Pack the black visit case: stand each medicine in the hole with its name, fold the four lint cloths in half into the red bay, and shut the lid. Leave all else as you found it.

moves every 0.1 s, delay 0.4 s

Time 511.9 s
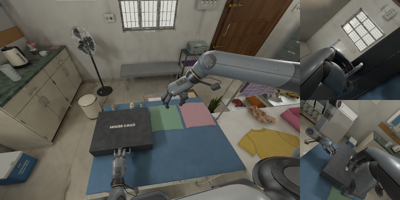C546 R528597338500600500400500490048t517514624i526579625m506579625r487540567e614539282 L459677309490564576508577437026t516473623i525431624m506430624r487460565e398610240 E489546

hold
hold
L500502501
L500503501
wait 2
R497500505500503500500t500501500i500499500m500499500 L501491492t501503500i500498500m500497500e495496500
R494501511500506500500t500504500i500498500m500498500r500500499 L501481485499500500500t501509500i501492500m500490500e489492497
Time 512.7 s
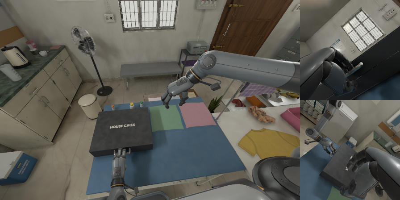C546 R528597338500600500400500490048t517514624i526579625m506579625r487540567e614539282 L459678309490564576508577437025t516473623i525432624m506432624r487460567e399610240 E489546

R491501515500509500500t500501500i500499500m500499500r500501500 L499472485496499499500m500492500e481485493
R490501518500510500500 L496464488492500499500t500506500e475478492
R490501519500511500500m500501500 L492459495489500498500e471471494
R489501520501511501500 L489458503487500498500e471467497
R489501520501511501500r500499500 L487461515487500498500e475466501
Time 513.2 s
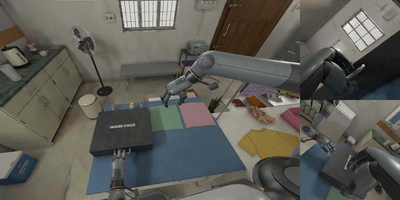C546 R527598341500600500400500495047t517515624i526578625m506578625r487540567e614540284 L459674306490564576508577436031t517477623i526429624m506429624r487460567e396609240 E489546

R490501520500512500500 L486465525488500498500e480467505
R490501520500511500500 L486470530489500499500e484469508
R490501520501511500500 L485472533490500499500e488471510
R490502520501511500500 L485473535491500499500e489471511
R489501520501511500500 L485473535491500499500e491471512
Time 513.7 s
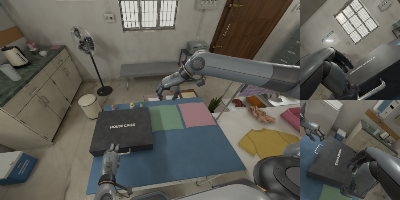C546 R521598352500600500401500515046t516516624i526578625m506578625r487541567e611544290 L454653306492579560510561421042t517482623i526424624m506424624r487460567e382593238 E489546

R489501519501511500500 L485473535490500498500
R490501519501511500500 L485474535490500498500
R489502520500511500500 L484474535491500499500
R488502522500511501500 L484473535491500499500
R486502523501511500500 L484474535490500499500e500473516
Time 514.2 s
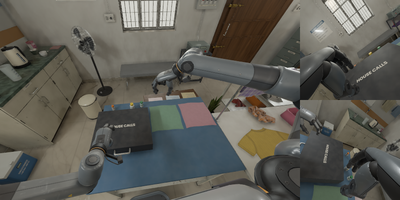C546 R516599363500600500407500536046t516516624i526578625m506578625r487540567e606547297 L446638323494590543512544411042t517482623i526424624m506424624r487460567e375576243 E489546

R484502525501511500500 L484475535490500499500e502473518
R483502527501511500500 L484477537492500499500
R483503527501511500500 L485481539493500499500
R482502527501511500500 L486486541494500499500
R482503527501511500500e475502515 L486489543496499500500
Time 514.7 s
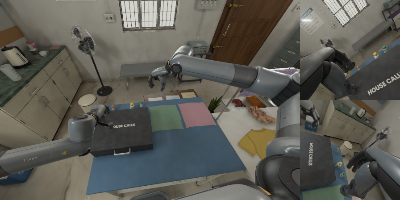C546 R509600375500600499417500555046t516516624i526578625m506578625r487540567e599551304 L438623343497597525512526404042t517482623i526424624m506424624r487460567e374562251 E489546

R482502527501511500500 L486491543497499500500e513496526
R482502528500510500500 L486491542497500500500
R482502528500510500500 L486490543497500500500
R482503527501511500500 L486492543497500499500
R482502527501511500500 L486491543497500500500
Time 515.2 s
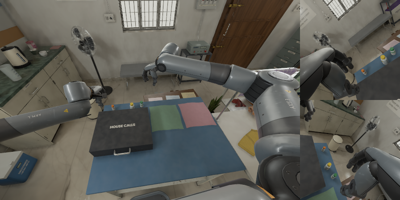C546 R500601390500600500430500572046t516516624i526578625m506578625r487540567e585554314 L430613365498599513513513402042t517482623i526424624m506424624r487460567e378555263 E489546

R482503527501511500500 L486492543497500500500
R483503527501511500500 L486491543497500500500e532496532
R483502527501510500500 L486492542497499500500
R487502521501508500500 L489493532
R492501513501505500500 L493496520499500501500
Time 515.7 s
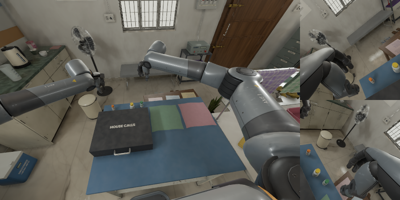C546 R490603405500600499447501585046t516516624i526578625m506578625r487540567e567556321 L423608388500600505513505401042t517482623i526424624m506424624r487460567e389554278 E489546

R496500505 L496498509
hold
R500499499
hold
hold
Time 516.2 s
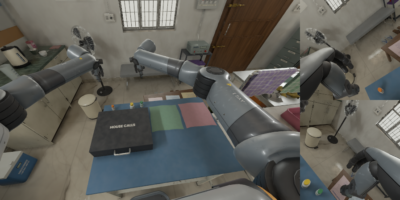C546 R482605417500600499461501592046t516516624i526578625m506578625r487540567e547556322 L417605407501600499513499401042t517482623i526424624m506424624r487460567e407553292 E489546

R500503501 L500503501
R501507500e501506500 L500507500e500506500
R500512499e501512500 L501512500e500512500
R500516500e501518500 L500516500e500517500
R500520500e500521500 L500520500e500521500
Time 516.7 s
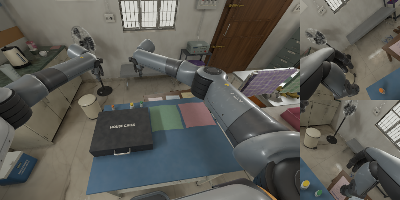C546 R482604418500600500461500592046t516516624i526578625m506578625r487540567e546556323 L417604408500600500513500401042t517482623i526424624m506424624r487460567e408553294 E489546

R500524500e500521500 L499525500e500522500
R500525500e500522500 L500526500e500522500
R500523500e500523500 L500523500e500522500
R500523500e500523500 L500521499e500522500
R500522500e500522500 L500521499e500522500
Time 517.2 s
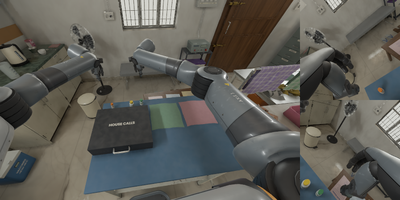C546 R482605418500600500461500592046t516516624i526578625m506578625r487540567e546556323 L417604408500600500513500401042t517482623i526424624m506424624r487460567e408553294 E489546

R500521499e501522500 L500521500e500522500
R500522500e501523500 L500522500e500523500
R501523500e500523500 L501522500e500523500
R500522500e500522500 L500522500e500522500
R500521500e500522500 L500522500e500522500
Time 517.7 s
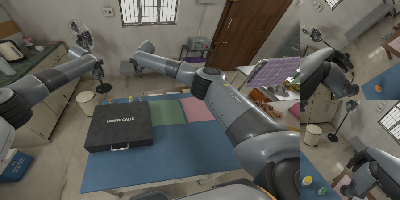C546 R482606418500600500461500592046t516516624i526578625m506578625r487540567e546557323 L417606408500600500513500401042t517482623i526424624m506424624r487460567e408553294 E489546

R500521499e500522500 L500521499e499522500
R500519499e501519500 L500519499e500520500
R500517500e500517500 L500517500e500518500
R500519500e500520500 L500520500e500520500
R500521500e500522500 L500521500e500521500
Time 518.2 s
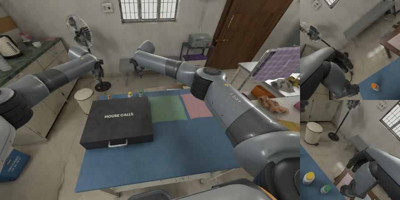C546 R482606418500600500461500592046t516516624i526578625m506578625r487540567e546557323 L417606408500600500513500401042t517482623i526424624m506424624r487460567e408554294 E489546

R500523500e500523500 L500522500e500522500
R500522500e500522500 L500522500e500522500
R500522499e501522500 L500522499e500522500
R500520500e501521500 L500520499e500521500
R500517500e500519500 L500517500e500519500
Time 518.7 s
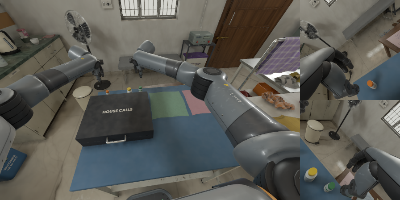C546 R482606418500600500461500592046t516516624i526578625m506578625r487540567e546557323 L417606408500600500513500401042t517482623i526424624m506424624r487460567e408553294 E489546

R500511500e501515500 L500512500e500515500
R500506500e500510500 L500506500e501509499
R500502499e500503500
hold
hold
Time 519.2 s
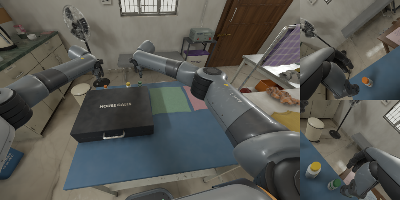C546 R482605418500600500461500592046t516516624i526578625m506578625r487540567e546556323 L417605408500600500513500401042t517482623i526424624m506424624r487460567e408553294 E489546

hold
R500504501 L501505501
R500508502 L502509502
R500511502 L503513503
R501513502 L503515504
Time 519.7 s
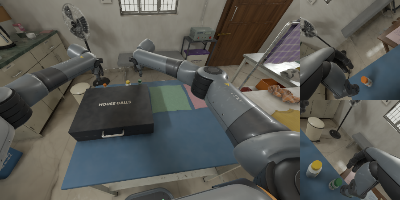C546 R482604418500600500461500592046t516516624i526578625m506578625r487540567e546556323 L417604408500600500513500401042t517482623i526424624m506424624r487460567e408553294 E489546

R501515502 L503516504
R500516502 L502516503
R499517501 L502517502
R500517501 L501517501
R500516500 L500516501
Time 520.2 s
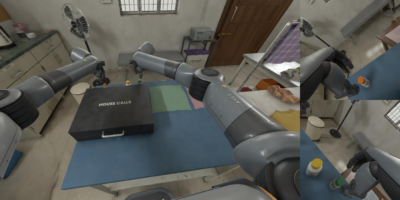C546 R482609418500600500461500592046t516516624i526578625m506578625r487540567e545558322 L418609409500600500513500401042t517482623i526424624m506424624r487460567e411556295 E489546

R500515500 L500516500
R500512500 L500512500
R500508500 L500508500
R500503499
hold
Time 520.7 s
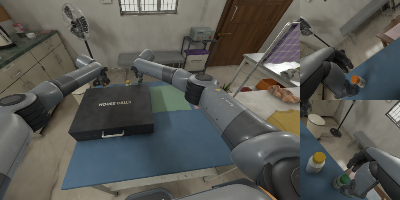C546 R482618419500600500461500592046t516516624i526578625m506578625r487540567e542562322 L418619410500600500513500401042t517482623i526424624m506424624r487460567e415560296 E489546

hold
R500500500
hold
Rt500503500i500497500m500497500 Lt500497500i500502500m500503500
Rt500505500i500495500m500495500 Lt500495500i500504500m500505500
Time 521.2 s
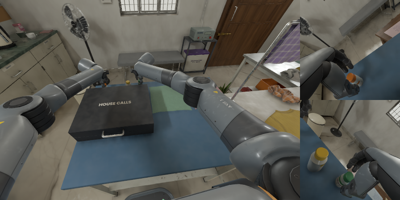C546 R482622419500600500461500592046t516516624i526578625m506578625r487540567e541564321 L419623410500600500513500401042t517482623i526424624m506424624r487460567e416562296 E489546

Rt500505500m500495500 Lt500495500
Rt500505500i500495500m500495500 Lt500496500i500504500m500505500
Rt500505500i500495500m500495500 Lt500497500i500504500m500505500
Rt500505500i500495500m500495500 Lt500497500i500504500m500505500
Rt500505500i500495500m500495500 Lt500497500i500504500m500505500
Rt500505500i500495500m500495500 Lt500497500i500504500m500505500
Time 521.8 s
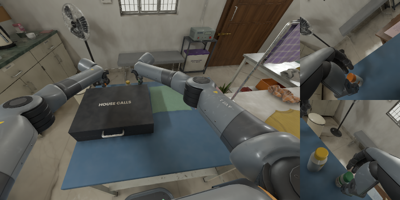C546 R482622419500600500461500592038t517519624i526574625m506574625r487540567e541564321 L419622410500600500513500401034t517478623i526427624m506428624r487460567e416562296 E489546

Rt500505500i500495500m500495500 Lt500496500i500504500m500505500
Rt500506500i500495500m500494500 Lt500496500i500504500m500505500
Rt500501500i500499500m500494500 Lt500496500i500504500m500505500
Rt501503499i500498499m500499499 Lt500496500i500504500m500505500
Rt501508498i500496499m500498499r500500499 Lt500501500i500504500m500500499
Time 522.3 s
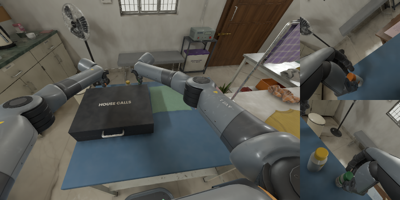C546 R482622419500600500461500592024t517526624i525566625m506566625r487540567e541564321 L419622410500600500513500401023t517474623i525433624m506436625r487460567e416562296 E489546

Rt501514497i500494499m500497498r500500497 Li500504500m500499499
Rt501512497m500496498 Lt500495499i500501500m500503499
Rm500495498r500500497 Lt501489498i500501499m500506499r500500498
Ri499493498r500500497 Lm500505499r500500497
Rt501511497r500500497 Lt501490498i500503499m500505498
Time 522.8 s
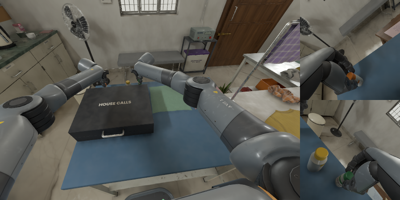C546 R482622419500600500461500592019t517528624i525564625m506562625r487540567e541564321 L419622410500600500513500401016t517472624i525439625m506441625r487460567e416562297 E489546

Rr500500497 Li500504499m500506498r500500497
Rt502512497r500500497 Lt500490498r500500497
Lt500490497r500500497
R500498500t502513497m500494498r500501498 L500498500t501489497i500504499m500506497r500500497
R500488500r500501498 L500488500
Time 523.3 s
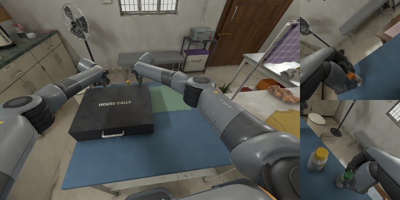C546 R482622419500600500461500592018t516529624i525564625m506562625r487540562e541564321 L419622410500600500513500401014t517470624i525438624m506441625r487460564e416562297 E489546

R500476500i499493498 L500476500r500499497
R500464499t502513496r500501499 L500463499i500505498e490480497
R501457499 L500455499t501489497m500507497e492476499
R502454498t502514496i499492498r500502499e509477503 L502452498t501488496r500499499e493477498
R505457496e513479502 L505455496e491479498
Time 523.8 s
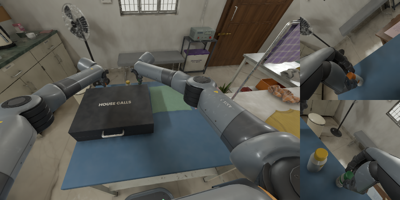C546 R482620419500600500461500592017t516529624i525564625m506562625r487541558e541563321 L418620410500600500513500401014t517470624i525439625m506441625r487460560e416561296 E489546

R511468489500497500500e527487501 L511466490500504500500r500499499
R517481481500494500500i499492497m500494497e540492500 L519479482500509500500t501487497r500499499
R522493477499492500500 L528490475499512500500m500508497
R523500475499491500500 L534498471499513499500
R523502476499492500500 L535501469499514499500
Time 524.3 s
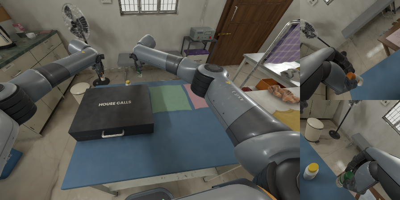C546 R483597418500600500461500592017t516530624i525564625m506562625r486543556e547553323 L419597409500600500513500401013t517470623i525439624m506442625r487458557e411550295 E489546

R522503476499492500500 L535501468500515499500
R521503476499492500500 L535501468500515500500e486495488
R522503476499492500500 L536501468499514500500e490496491
R522503477499492500500 L537500468499514499500e491499491
R522503477499492500500 L536501468499514499500e492500492
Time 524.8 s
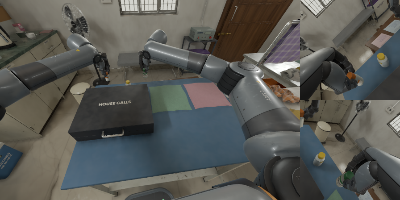C546 R494592406500600501449500586017t516530624i525564625m506562624r486543556e569552320 L434591396500600500491500400013t517470624i525439624m506442625r486457556e398547287 E489546

R522503477499492500500 L535501468499515499500e494500494
R522502477500492500500 L535501468499515499500e497499497
R522503476499492500500 L536501468499514500500
R522502477499493500500 L536500469500514500500
R522503477499493500500 L535500469500514500500
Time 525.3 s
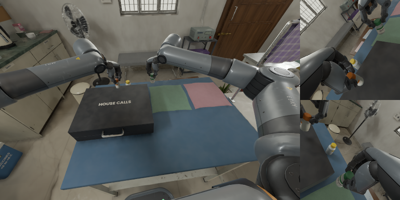C546 R505594393500600500437500577017t516530624i525564625m506562624r486543556e587551313 L454592378500600501465500406013t517470624i525439624m506442625r486457556e392546282 E489546

R521503477499492500500 L535500469499514500500
R521502477499492500500 L535500469499514499500
R522502477500492500500 L535500469499514499500
R522502477499492500500 L535500468500514500500e506498506
R522502477499493500500 L535499469500515500500e509496508
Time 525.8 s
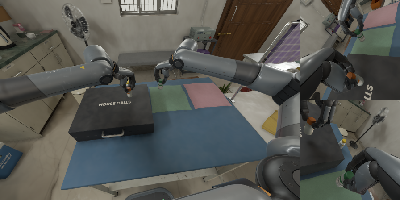C546 R517595381500600501426500568017t516530624i525564625m506562624r486543556e601549302 L474592361499600501440500420013t517470624i525439624m506442625r486457556e391546281 E489546

R522502477499493500500e514485476 L535499469500515500500m500509496
R522502477499492500500 L535500469499514499500
R522502477500492500500 L535500469499514499500
R522504477500492500500 L534502469500514500500
R521508477499492500500 L530506473500513500500
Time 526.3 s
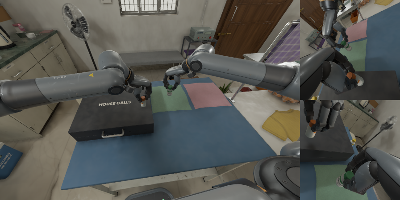C546 R529596368500600500417500556017t516530624i525564625m506562624r486543556e611544289 L493592343500600500421500439013t517470624i525439624m506442625r486457556e395545284 E489546

R519514477499492500500 L523513478500511499500
R514525482 L514526483500507499500
R507533488 L507539488
R503534492 L504545492499501500500
R501531494 L502544493500502500500
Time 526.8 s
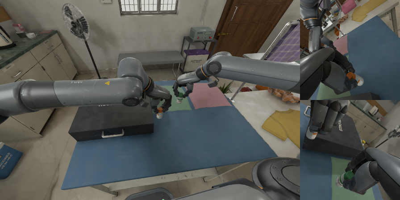C546 R541599355500600501409499542017t516530624i525564625m506562624r486543556e616536276 L512594327499600500407500462013t517470624i525439624m506442625r486457556e403547291 E489546

R500522496 L500534495
R500514497 L500522496
R500509499500499500500 L500514498
R500508500 L500509500
R500506500 L500506500
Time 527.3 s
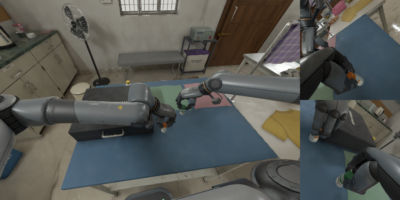C546 R545615348500600500408500539017t516530624i525564625m506562624r486543556e618536273 L516614320500600500405500469013t517470624i525439624m506442625r486457556e406559292 E489546

R500504500 L500504500t500487496m500509495
hold
hold
R500500500
hold
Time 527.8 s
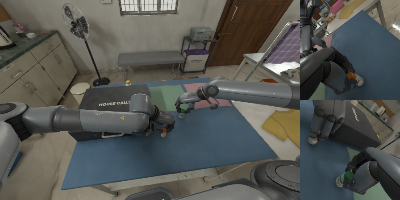C546 R545621347500600500407500538017t516530624i525564625m506562624r486543556e618539274 L516622319500600500405500470013t517470624i525439624m506442625r486457556e406564291 E489546

Rt502511497i500494498m500496498 Lt500490497i500503499m500506497
Rt501504499i500498499m500499499 Lt500497499i500501500m500502499
Rt500499500i500501500m500501500 Lt500501500i500499500m500499500
Rt500499500i500501500m500501500 Lt500501500i500499500m500499500
Rt500498500i500502500m500502500 Lt500501500i500498500m500498500
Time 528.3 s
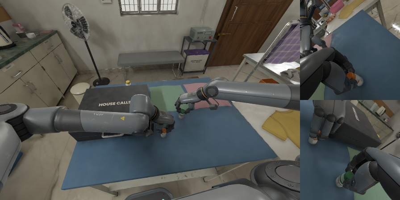C546 R545622347500600500407500538017t516530624i525563625m506562624r486543556e618539274 L517623320500600500405500470013t517470624i525439624m506442624r486457556e406564291 E489546

Rt500498500i500502500m500502500 Lt500502500i500497500m500498500
Rt500495500i501505500m500506500r500499502 Lt500505500i501494500m500493500r500501502
Rt500491500i501509500m500510500r500499505 Lt500508500i501491500m500488500r500501505
Rt501493500r500499505 Lt500505500r500503506
Rr500499505 Lr500502506
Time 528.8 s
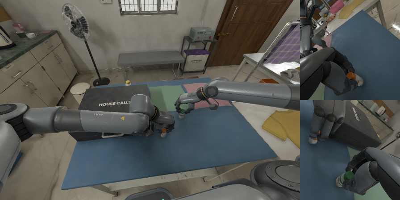C546 R545622347500600500407500538021t516527624i525565625m506564624r486543556e618539274 L517623320500600500405500470017t517472624i525438624m506440625r486457556e406564291 E489546

Ri500501500r500499505 Lr500501505
Rr500499504 Lr500500504
Rr500499503
hold
hold
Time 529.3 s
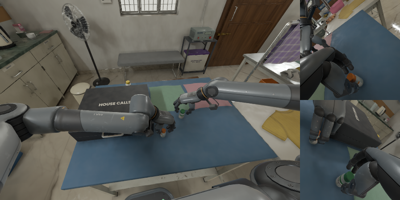C546 R545622347500600500407500538039t517519624i526575625m506574624r487542562e618539274 L517623320500600500405500470035t517479624i526428624m506428625r487460562e406564291 E489546

R500488500t500495500i500505500m500506500 L500498499
R500476500 L499496499e499493501
R500465500 L499494500e499492501
R498459501500501500500 L500493500
R490462509500503500500 L500492500
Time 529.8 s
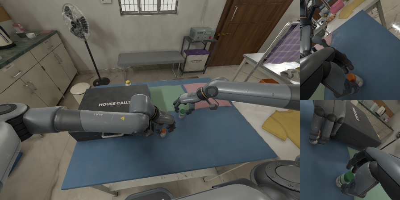C546 R545621347500600500407500538040t517518624i526575625m506575624r487540566e618539274 L517623319500600500405500470035t517479624i526428624m506427625r487460566e406564291 E489546

R482471517500505500500 L500492500
R475484525499507500500 L500493501
R469494530500509500500 L500493501
R467499531500510500500e486523536 L499493501
R466499531500510500500e482519536 L499492500
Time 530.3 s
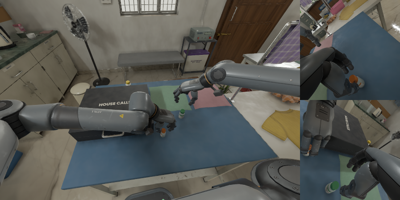C546 R542602350500600500409500541050t517514624i527579625m506580624r487540566e617533272 L516619320500600500405500470035t517479624i526428624m506427625r487460566e406561292 E489546

R466498531501510500500 L500492499
R467499531501510500500 L500493499
R467500531501509500500 L499493499
R467500531501509500500 L499492499
R467500531501510500500 L499492499
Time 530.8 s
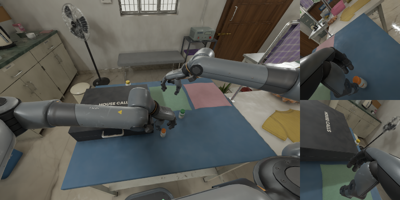C546 R526599366500600499417501556050t517514624i527579625m506580624r487540566e611544289 L516615319500600500405500470035t517479624i526428624m506427625r487460566e406559292 E489546

R467500531502510500500 L499493499
R466500530502510500500e464505524 L498493499
R464500529501510500500 L498493498
R462501526501508500500 L498493498
R460503522501506500500 L498493498
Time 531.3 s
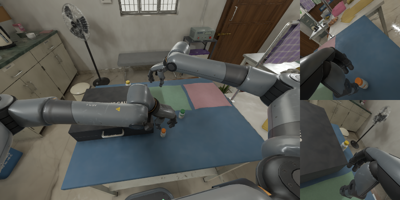C546 R508598384500600499429501570050t517514624i527579625m506580624r487540566e595553307 L516611319500600500405500470035t517479624i526428624m506427625r487460566e405557292 E489546

R460503520501506501500 L498493498
R459503519501506501500 L497493498
R458503519501506500500 L497493497
R459505518501507500500 L498493497
R460509517502506500500 L497493498
